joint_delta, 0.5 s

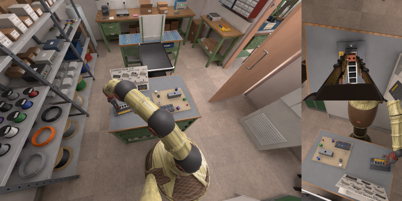R joints -35 52 24 60 0 44 -63, 627 414 87, -1 0 -100, 99 14 -1, 29. Torso joints 411. Base. Camera 48 183 1027, 52 -12 -85, -22 -98 1

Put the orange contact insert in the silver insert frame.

R500509501494500497500515 B500500500
